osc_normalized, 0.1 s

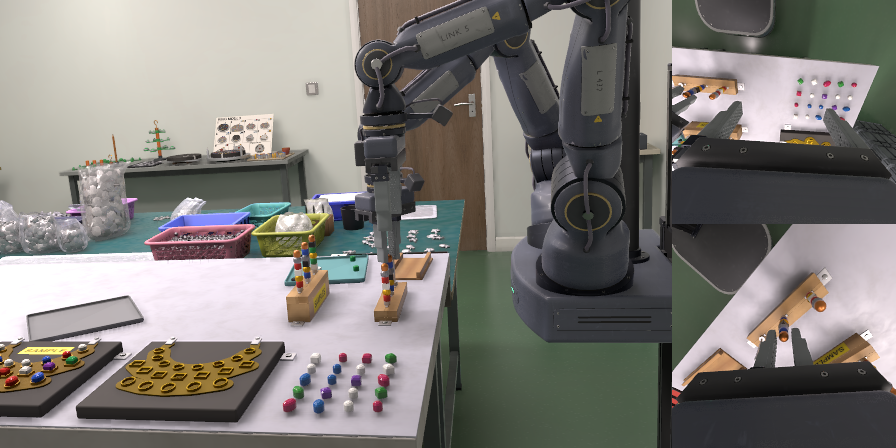R 403 109 957, 0 0 -100, 62 78 0, 19. L 363 331 1079, 0 0 -100, 0 100 0, 110. Base. Camera 208 1390 1297, 22 -95 -21, -98 -20 -8

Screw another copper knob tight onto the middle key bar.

[0.001, -0.001, 0.004, 0.005, 0.005, 0.335, 0.65, 0.000, 0.000, 0.000, 0.000, 0.000, 0.000, -1.00, 0.000, 0.000, 0.000]
